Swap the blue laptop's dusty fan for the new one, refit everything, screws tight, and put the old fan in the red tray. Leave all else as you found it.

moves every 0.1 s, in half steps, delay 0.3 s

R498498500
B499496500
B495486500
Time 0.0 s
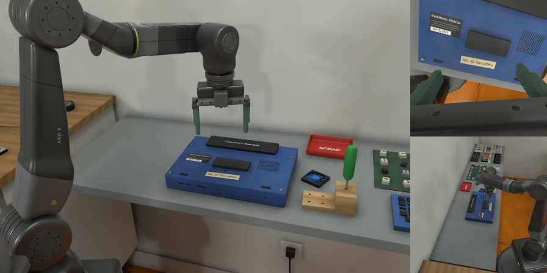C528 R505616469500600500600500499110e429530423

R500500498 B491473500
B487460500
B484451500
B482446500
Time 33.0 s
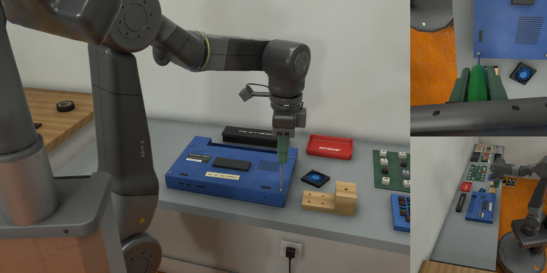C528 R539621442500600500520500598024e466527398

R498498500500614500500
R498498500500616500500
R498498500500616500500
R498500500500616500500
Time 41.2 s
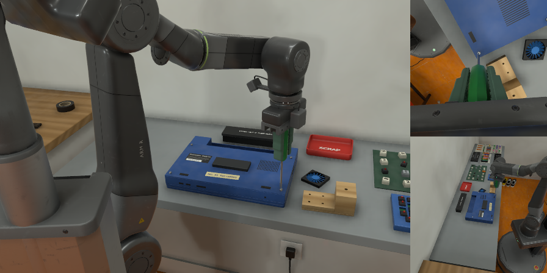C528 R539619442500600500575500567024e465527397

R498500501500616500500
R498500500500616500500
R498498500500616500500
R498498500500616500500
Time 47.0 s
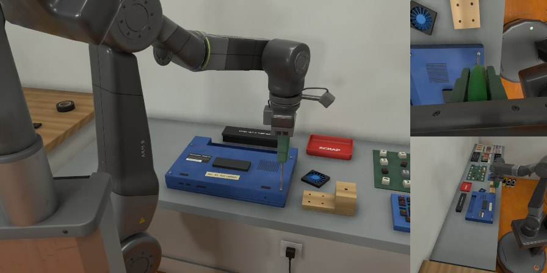C528 R539621442500600499481499402024e466527398

R498498500500390500500
R498498500500390500500
R498498500500390500500
R498498500500392500500
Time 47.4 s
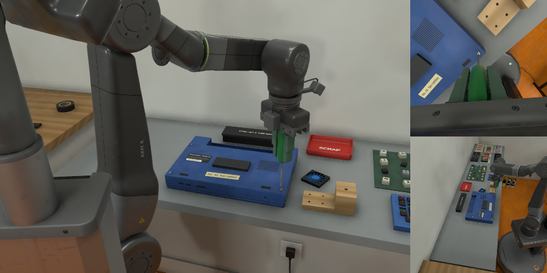C528 R539621442500600500559500420024e465527397

R498498500500392500500
R498498500500390500500
R498498500500390500500
R498498500500390500500
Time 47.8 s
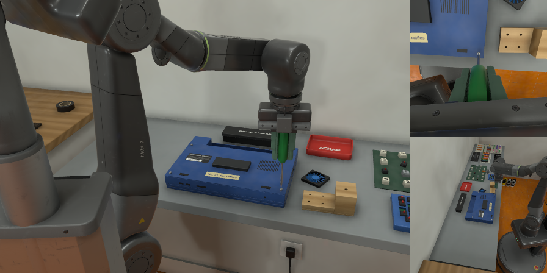C528 R539621442500600500600500490024e465527397

R498498500500390500500
R498498500500390500500
R498496500500402500500
R498494500500464502500
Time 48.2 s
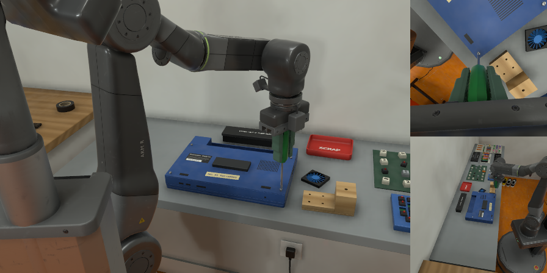C528 R539621442500600500573500568024e465527397

R498492500500532500500
R498494500500580500500
R496494499500606500500
R498496500500614500500
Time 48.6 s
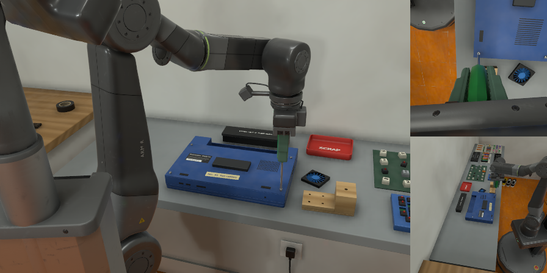C528 R539620442500600500522500598024e466527397

R498498500500616500500
R498500500500616500500
R498500501500616500500
R498498501500616500500
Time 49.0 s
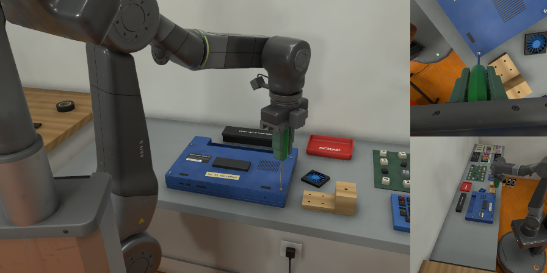C528 R539619442500600500575500567024e465527397

R498498500500616500500
R498500500500616500500
R498500500500616500500
R498498500500618500500
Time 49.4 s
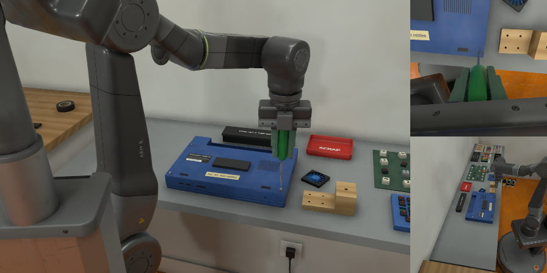C528 R539619442500600500596500473024e465527397

R498498500500618500500
R498498501500616500500
R500500502500608500500
R500506500500566500500
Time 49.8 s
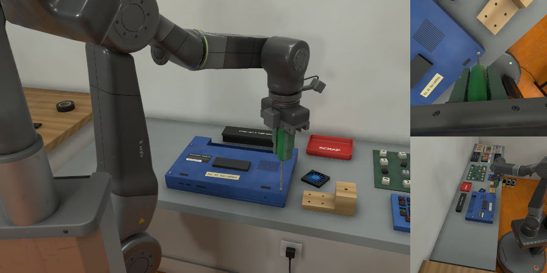C528 R539619442500600500549500413024e465527397

R498512500500522500500
hold
hold
hold
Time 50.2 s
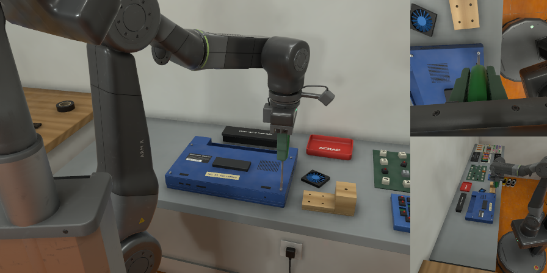C528 R539619442500600500470500405024e465527397

R498500500500458500500
R498498500500414500500
R498498500500400500500
R498496500500402500500
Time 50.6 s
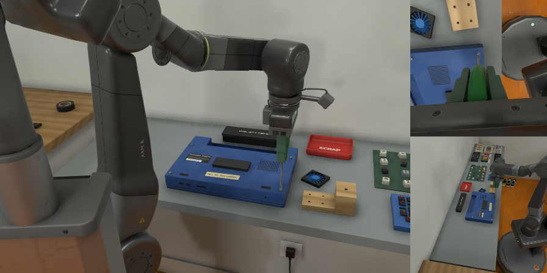C528 R539621442500600500466500406024e466527398

R499496498500402500500
R499498498500408500500
R498500500500448500500
R498498501500490500500
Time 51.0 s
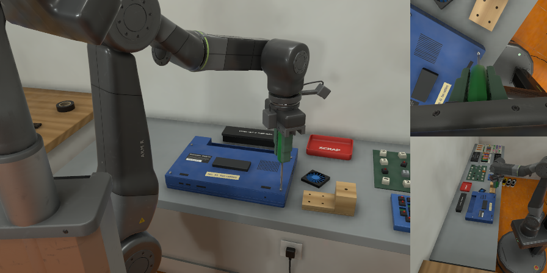C528 R539621442500600500535500406024e465527397

R498498500500504500500
hold
hold
hold
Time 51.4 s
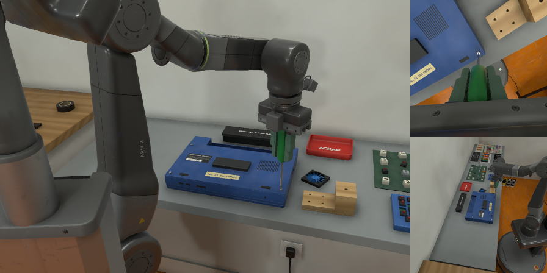C528 R539620442500600500570500428024e465527397

R498488501500508500500
R493476503500514500500
R475474509500518500500
R453478518500522500500
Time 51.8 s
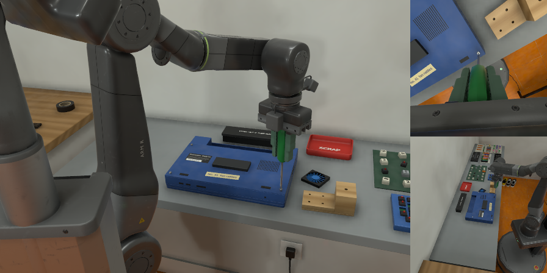C528 R539620442500600500568500427024e465527397

R430486527500530500500
R415496531500538500500
R408500534502540500500
R405500535502540500500
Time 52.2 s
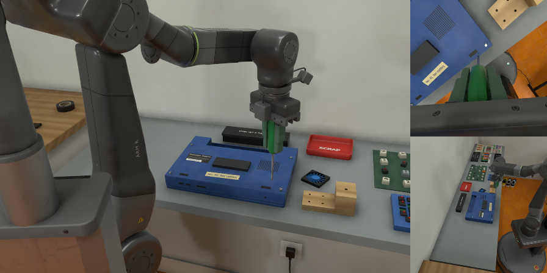C528 R531615445500600500556500417024e461526395

R405500535500540500500
R407500536500540500500
R407500536501540502500
R408502534501540502500
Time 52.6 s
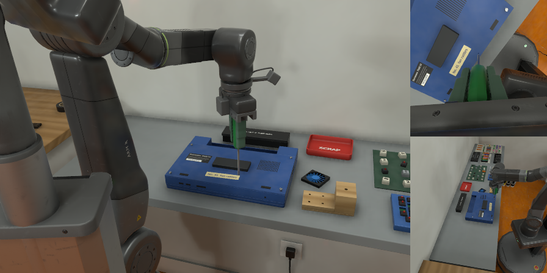C528 R511615452501600500528499404024e454525388

R407500536502540500500
R407500536502540500500
R414500533500536502500
R423500529500532502500
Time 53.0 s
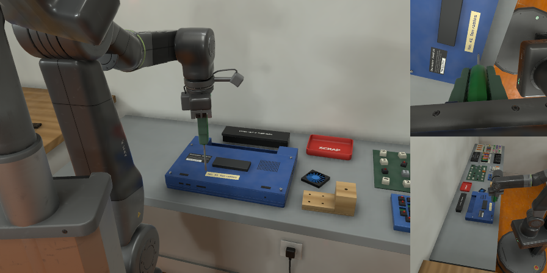C528 R491615459501600500497500400024e451525382

R443500524501526502500
R461500516501518502500
R482500508
hold
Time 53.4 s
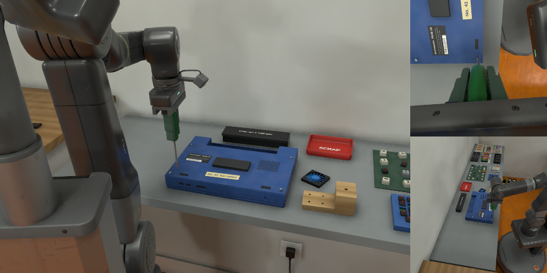C528 R473616466501600499471500404024e452526381

R500500500
R500500500
hold
hold
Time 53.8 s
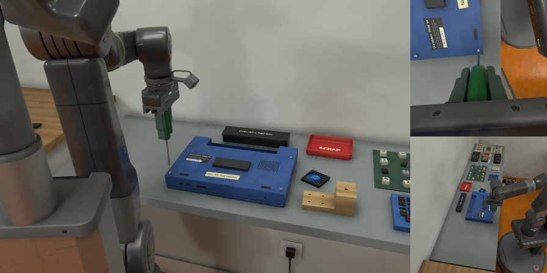C528 R469616467500600500466500406024e452525382

R500500500
R502500500
hold
R500500500
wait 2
R499512498
R499524496
R499524498
